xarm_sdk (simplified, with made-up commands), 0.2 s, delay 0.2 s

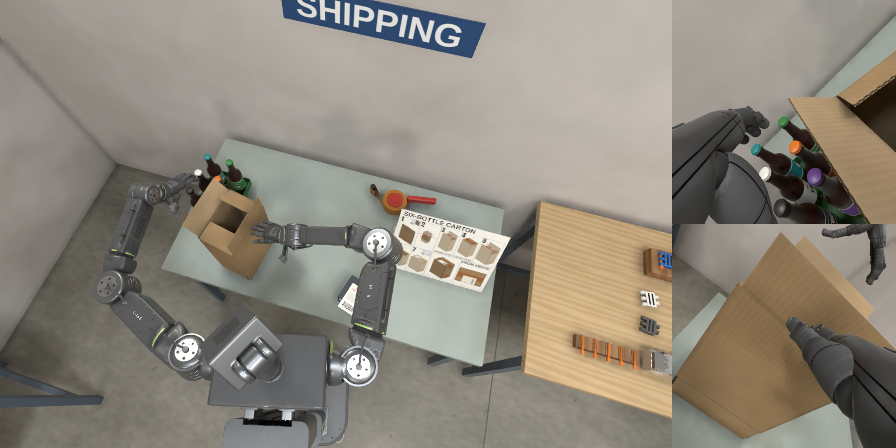R 486 85 1074, 2 5 -100, 43 90 5, 25, tips 47 87 63, 23 120 81, 3 129 86, -15 122 82, -33 103 71. L 624 398 1139, -1 -3 -100, -93 35 0, 81, tips 13 31 89, 17 -110 90, 4 -111 91, -11 -111 88, -26 -105 69. Base. Camera -2 -153 2370, 40 1 -91, 4 -100 0
right.set_servo_cartesian([486.4, 85.5, 1074.4, 177.0, 0.1, 154.5])
right.set_gripper_position(260)
right.move_thumb(46.7, 87.2, 62.8)
right.move_index(22.5, 120.0, 81.1)
right.move_middle(3.4, 128.7, 85.7)
right.move_ring(-14.9, 122.0, 81.8)
right.move_little(-33.1, 103.2, 71.1)
left.set_servo_cartesian([624.2, 398.3, 1139.1, -179.8, -2.1, -110.8])
left.set_gripper_position(850)
left.move_thumb(12.7, 30.8, 89.2)
left.move_index(17.4, -109.9, 90.0)
left.move_middle(3.8, -110.6, 91.2)
left.move_ring(-10.9, -110.8, 88.0)
left.move_little(-25.9, -105.5, 69.5)
base.move(0.0, 0.0, 0.0)

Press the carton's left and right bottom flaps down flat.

right.set_servo_cartesian([482.3, 94.6, 1114.2, 177.0, 0.0, 152.7])
right.set_gripper_position(263)
right.move_index(22.5, 120.2, 80.7)
right.move_middle(3.4, 128.8, 85.5)
right.move_ring(-14.1, 121.3, 81.7)
left.set_servo_cartesian([590.2, 306.7, 1150.2, -179.8, -0.3, -112.8])
left.move_thumb(12.3, 30.8, 89.4)
left.move_index(18.0, -109.7, 89.3)
left.move_middle(3.8, -110.7, 91.1)
left.move_ring(-10.9, -110.7, 88.0)
left.move_little(-26.1, -106.3, 69.4)
